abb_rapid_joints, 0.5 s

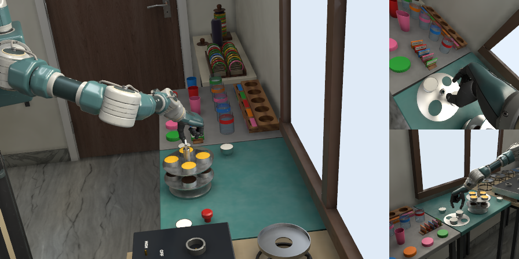R joints 72 43 -101 95 42 -40 69, 587 -83 887, -3 17 -99, 98 17 0, 20, tips 15 23 124, 15 72 126, 6 44 74, -10 40 66, -21 40 59. Torso joints 784. Base. Camera 125 -1631 1745, 26 85 -46, 94 -34 -9
MoveAbsJ [72.1,42.8,-100.9,94.9,41.5,-40.0,69.4], vmax, fine, tool0;
g_MoveTo 19.9;
Set_thumb [15.3,22.7,124.4];
Set_index [15.3,71.5,125.9];
Set_middle [6.3,43.7,74.1];
Set_ring [-9.6,40.3,65.7];
Set_little [-21.1,39.6,59.0];
Set_torso [783.7];
Set_base [0.0,0.0,0.0];

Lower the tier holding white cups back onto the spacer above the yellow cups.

MoveAbsJ [69.8,40.9,-101.8,91.7,38.0,-37.9,71.6], vmax, fine, tool0;
g_MoveTo 19.7;
Set_thumb [15.4,22.8,124.4];
Set_index [15.2,71.3,125.9];
Set_middle [6.0,43.9,74.4];
Set_ring [-9.6,39.6,66.2];
Set_little [-20.9,39.5,59.1];
Set_base [-0.1,0.1,0.0];
